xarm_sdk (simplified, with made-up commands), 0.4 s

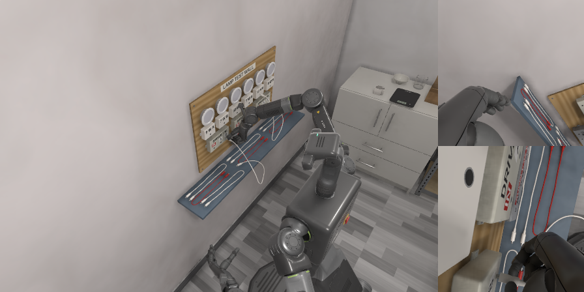R 603 -202 1066, 52 68 -52, -6 -58 -82, 1, tips 16 34 106, 19 55 107, 7 46 63, -10 43 56, -22 42 51. L 241 287 1009, 36 -93 -6, -88 -36 32, 96, tips 15 12 123, 21 -106 124, 4 -106 125, -13 -107 122, -28 -104 102. Base. Camera -174 730 2149, 49 -54 -68, -77 -64 -5
right.set_servo_cartesian([602.9, -202.0, 1066.0, -122.5, -14.9, -28.2])
right.set_gripper_position(8)
right.move_thumb(15.6, 34.1, 106.2)
right.move_index(18.9, 54.6, 107.1)
right.move_middle(6.6, 45.6, 62.6)
right.move_ring(-9.7, 42.9, 56.0)
right.move_little(-21.8, 41.6, 50.9)
left.set_servo_cartesian([241.4, 286.9, 1009.3, 100.3, -70.9, 11.5])
left.set_gripper_position(850)
left.move_thumb(15.1, 12.0, 123.1)
left.move_index(21.1, -105.7, 124.2)
left.move_middle(4.0, -106.2, 125.3)
left.move_ring(-12.5, -106.9, 121.5)
left.move_little(-28.2, -104.4, 102.2)
base.move(0.0, 0.0, 0.0)

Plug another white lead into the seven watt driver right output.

right.set_servo_cartesian([613.8, -201.7, 1070.1, -122.1, -15.3, -28.3])
right.set_gripper_position(0)
right.move_thumb(19.6, 51.2, 98.2)
right.move_index(23.9, 34.7, 89.1)
right.move_middle(6.6, 45.6, 62.7)
right.move_ring(-10.1, 43.2, 55.6)
right.move_little(-21.6, 42.1, 50.4)
left.set_servo_cartesian([242.6, 286.8, 1009.3, 100.2, -70.8, 11.5])
base.move(-0.1, 0.0, 0.0)
